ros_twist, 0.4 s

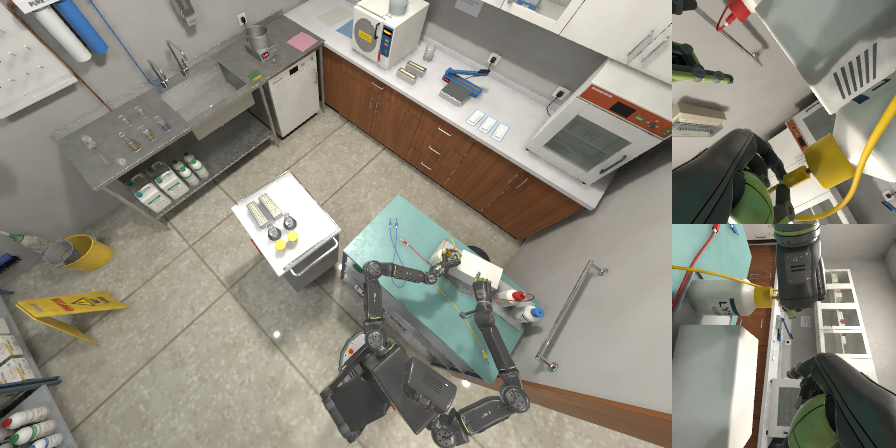R 638 91 211, 80 -9 -60, 28 93 23, 71, tips 15 -12 123, 15 104 124, 7 43 74, -10 40 66, -21 39 60. L 649 315 220, 79 62 3, -61 78 -10, 0, tips 15 -37 106, 19 -53 108, 7 -45 62, -10 -43 56, -22 -42 51. Base. Camera -116 341 1513, 24 32 -91, 81 -59 1

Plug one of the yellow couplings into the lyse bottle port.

right_twist: {linear: {x: -0.001, y: -0.001, z: 0.001}, angular: {x: 0.00, y: 0.00, z: 0.00}}
right_gripper: {position: 0.071}
right_thumb: {thumb_x: 0.000, thumb_y: 0.000, thumb_z: 0.000}
right_index: {index_x: 0.000, index_y: 0.000, index_z: 0.000}
right_middle: {middle_x: 0.000, middle_y: 0.000, middle_z: 0.000}
right_ring: {ring_x: 0.000, ring_y: 0.000, ring_z: 0.000}
right_little: {little_x: 0.000, little_y: 0.000, little_z: 0.000}
left_twist: {linear: {x: -0.001, y: 0.002, z: -0.031}, angular: {x: 0.00, y: 0.00, z: 0.00}}
left_gripper: {position: 0.000}
left_thumb: {thumb_x: 0.000, thumb_y: 0.000, thumb_z: 0.000}
left_index: {index_x: 0.000, index_y: 0.000, index_z: 0.000}
left_middle: {middle_x: 0.000, middle_y: 0.000, middle_z: 0.000}
left_ring: {ring_x: 0.000, ring_y: 0.000, ring_z: 0.000}
left_little: {little_x: 0.000, little_y: 0.000, little_z: 0.000}
cmd_vel: {linear: {x: 0.000, y: 0.000}, angular: {z: 0.000}}
